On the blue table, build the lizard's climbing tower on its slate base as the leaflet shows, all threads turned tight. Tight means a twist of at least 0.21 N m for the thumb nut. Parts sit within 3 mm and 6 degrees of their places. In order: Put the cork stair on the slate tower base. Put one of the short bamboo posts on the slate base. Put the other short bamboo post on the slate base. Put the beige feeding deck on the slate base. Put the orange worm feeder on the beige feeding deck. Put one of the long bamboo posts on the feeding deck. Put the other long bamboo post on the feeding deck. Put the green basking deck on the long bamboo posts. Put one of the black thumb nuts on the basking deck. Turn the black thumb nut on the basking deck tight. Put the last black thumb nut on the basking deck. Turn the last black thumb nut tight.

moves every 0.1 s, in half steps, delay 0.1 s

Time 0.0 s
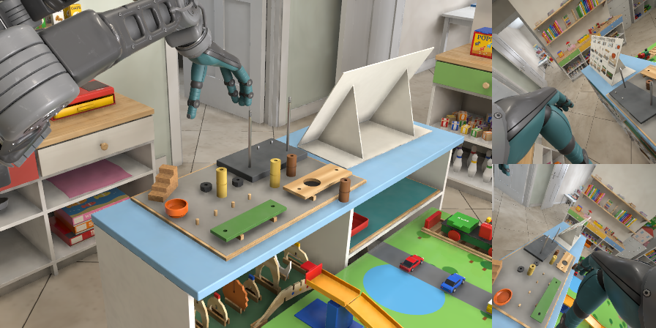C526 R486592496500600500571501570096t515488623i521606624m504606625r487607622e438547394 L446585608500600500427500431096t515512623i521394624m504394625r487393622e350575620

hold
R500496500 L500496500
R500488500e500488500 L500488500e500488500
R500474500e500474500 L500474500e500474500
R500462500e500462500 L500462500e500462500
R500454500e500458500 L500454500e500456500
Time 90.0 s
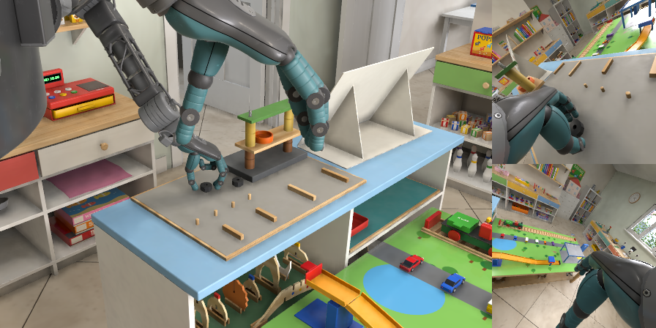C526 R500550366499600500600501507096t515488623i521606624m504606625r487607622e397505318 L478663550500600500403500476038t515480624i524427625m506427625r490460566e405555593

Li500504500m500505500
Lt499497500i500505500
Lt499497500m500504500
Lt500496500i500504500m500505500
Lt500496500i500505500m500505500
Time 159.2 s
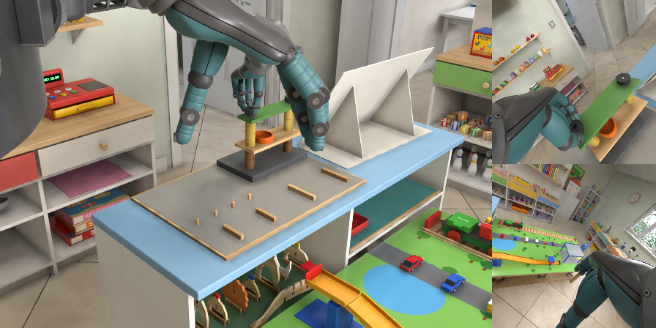C526 R500550366499600500600501507096t515488623i521606624m504606625r487607622e397506318 L505621573500600500548500412022t516472624i524435625m506435625r490457556e438548586

hold
L500502500500504500500t501488497i498507498m500506498
L500500500500514500500t501489497i498506498
L500500500500550500500
L500502500500586500500t501490498i499506499
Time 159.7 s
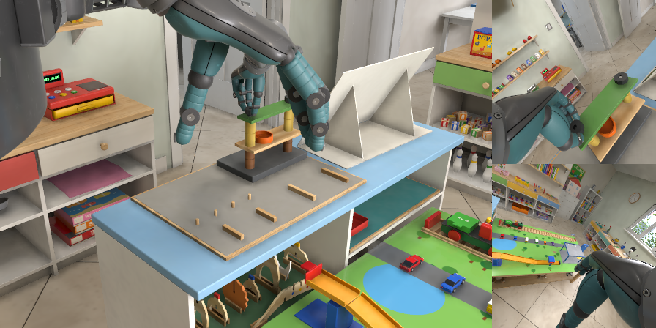C526 R500550366499600500600501507096t515488623i521606624m504606625r487607622e397506318 L505621573500600500541500409022t516472624i523435625m506435625r490457556e437548586

L500502500500606500500
L500500498500610500500t500488497
L500502498500610500500t500489497m500505498
L500502498500610500500t500490498i500505499m500504499
L500502498498610500500t500491498i500504499
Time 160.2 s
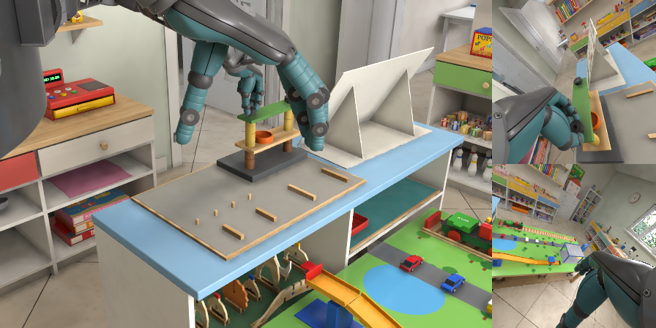C526 R500550367499600500600501508096t515488623i521606624m504606625r487607622e397506318 L505621573499600500449500414022t516472624i523435626m506435625r490457556e417548592

L500502498498608500500t500492498m500504499
L500500498498596500500t499493499m500503499
L498502498498582500500t499494499i499503499r500500501
L498502498498576500500r500500502e472502496
L498502500498572500500t500495499m500503499
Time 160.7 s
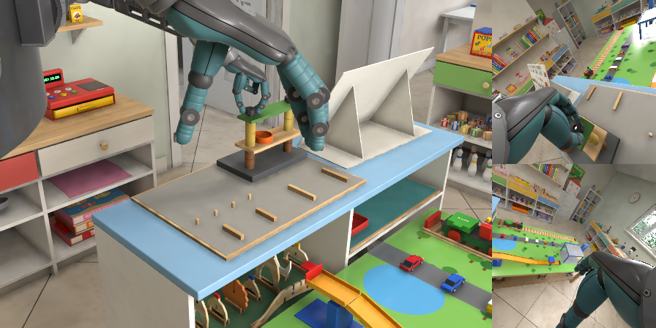C526 R500550366499600500600501507096t515488623i521606624m504606625r487607622e397506318 L505621573499600500401499483023t515472625i524435626m506434625r490457556e398547593

L500502500500568500500r500501502
L500502500500566500500r500501502
L500502500500568500500
L498502500500570500500
L498502500500572500500t499494498
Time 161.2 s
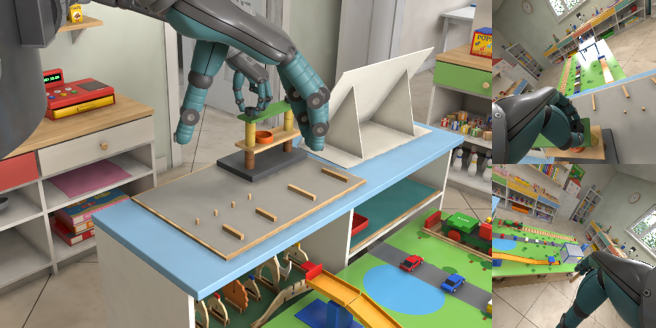C526 R500550366499600500600501507096t515488623i521606624m504606625r487607622e397506318 L505621573499600501410499544023t516473625i524435625m506435625r490458559e398547593

L500502500498580500500
L500502500498590500500t499493498m500504499r500500499e572500500
L500502500500600500500t499491498i499505499m500505499r500499498
L500500500500606502500t499488497i499506498m500506498e598496487
L500502500500610502500i499507498r500499498
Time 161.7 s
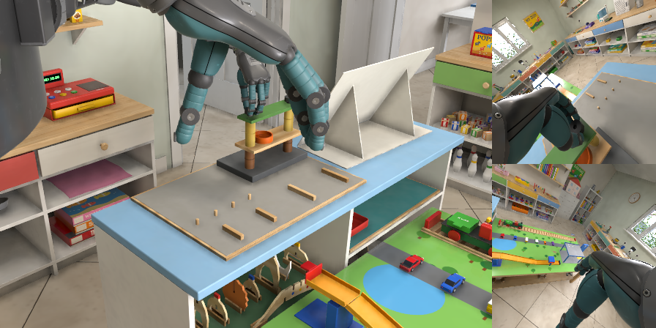C526 R500550366499600500600501507096t515488623i521606624m504606625r487607622e397505318 L505621573500600500468500595022t516472624i523435625m506435625r490458558e413548593

L500500500502610502500i500506498e602496473
L500500500502610500500t499489497
L500500500502610500500
L500500500500610502500e572498466
L500500500502610502500
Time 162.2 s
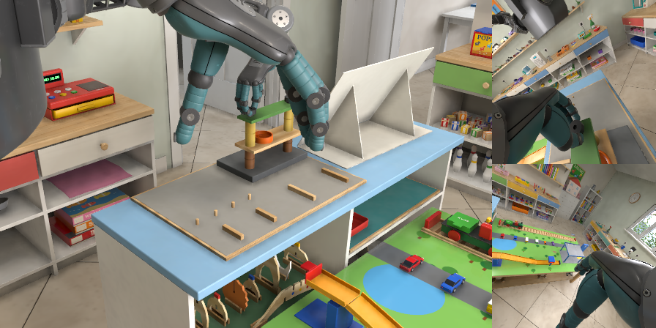C526 R500550366499600500600501507096t515488623i521606624m504606625r487607622e397506318 L505621573501600499562500579022t516472624i524436625m506435625r490457556e437548586

L500500500502588502500
L500500500502546502500
hold
Lt499490498i499504499m500504499r500500499
hold
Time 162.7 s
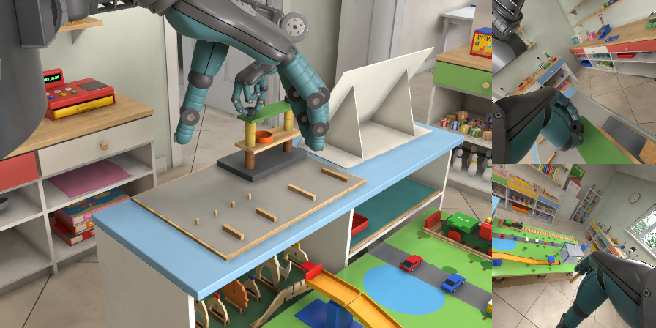C526 R500550366499600500600501507096t515488623i521606624m504606625r487607622e397506318 L505621573500600500592501540022t516472624i524436625m506435625r490457556e446547581

L500500500502498500500t499495499i499502499m500502499
L500500500500494500500t500500499i500501500m500501500r500500501
L500500500500492500500t500502500i500498500m500498500r500500501
L500500500500490500500t500504500i500496500m500496500
L500502500500468500500t500504500i500496500m500496500e488498506
L500502502500432498500t500503500
